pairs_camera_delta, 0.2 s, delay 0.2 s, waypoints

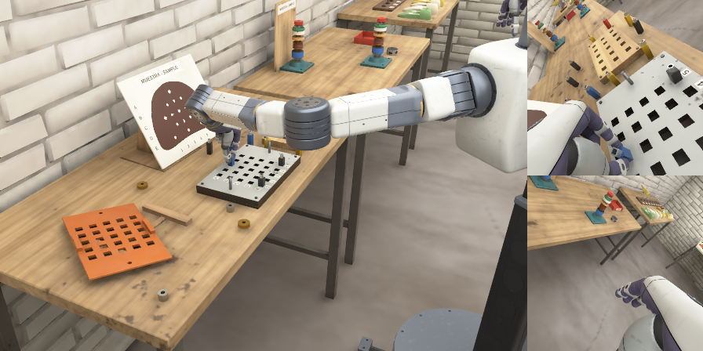R 770 -468 1649, -1 87 49, 2 -49 87, 96, tips 15 -12 123, 21 106 124, 4 106 125, -13 107 122, -28 104 102. L -92 -53 1470, 0 87 49, -42 44 -79, 3, tips 15 -33 125, 16 -57 126, 6 -45 63, -10 -42 56, -22 -42 51. Base. Camera 726, 0 -87 -49

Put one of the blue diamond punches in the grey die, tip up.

R: position x=+1 y=+0 z=-1 | L: position x=+0 y=+1 z=+0 rotation rx=+0.0 ry=+0.2 rz=+0.7 grip=-3 thumb thumb_x=+1 thumb_y=-8 thumb_z=-2 index index_x=+1 index_y=+8 index_z=-2 middle middle_x=+0 middle_y=+0 middle_z=+0 ring ring_x=+0 ring_y=-1 ring_z=-1 little little_x=+1 little_y=+2 little_z=+2 | base forward=+0 left=+0 turn_left=+0.0
